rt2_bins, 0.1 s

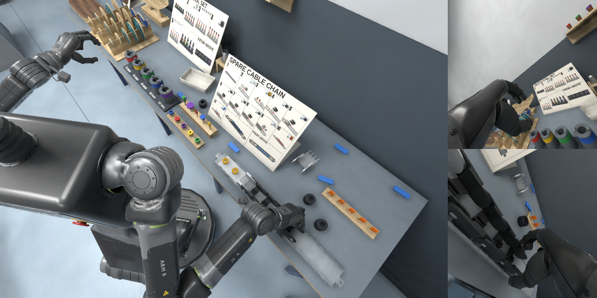R 12 -589 49, -33 -39 -86, 77 -64 0, 74, tips 15 2 125, 24 91 126, 6 91 125, -10 40 65, -21 39 58. L 468 200 330, 68 -19 -71, -68 18 -71, 41, tips 15 -19 124, 24 -75 125, 6 -74 125, -10 -40 66, -22 -39 59. Base. Camera -117 -401 817, 45 11 -88, 17 -99 -3

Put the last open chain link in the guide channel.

0 128 128 137 128 128 128 59 128 128 128 128 128 128 128 128 128 128 128 128 128 128 128 128 128 128 128 128 128 146 128 128 128 128 128 128 128 128 128 128 128 128 128 128 128 128 128 128
